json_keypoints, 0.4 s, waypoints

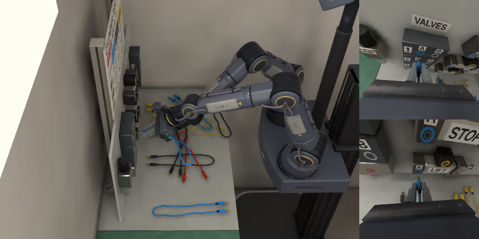R 643 7 137, 73 -16 -66, -2 -97 22, 13. L 652 152 301, 74 -11 -67, -1 -99 14, 12. Base. Camera 554 1254 1466, -2 -71 -71, -100 2 0
{"right": {"points": [554.7, 26.5, 215.9, 642.9, 23.1, 132.9, 642.3, -9.4, 140.3]}, "left": {"points": [563.2, 164.2, 381.3, 651.3, 135.8, 303.2, 651.7, 167.2, 298.7]}, "base": [0.0, 0.0, 0.000]}

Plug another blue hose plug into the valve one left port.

{"right": {"points": [555.4, 25.3, 215.8, 643.5, 15.4, 134.3, 643.1, -4.1, 138.7]}, "left": {"points": [563.1, 164.3, 381.3, 651.2, 141.7, 302.3, 651.5, 161.6, 299.5]}, "base": [0.1, -0.2, -0.001]}
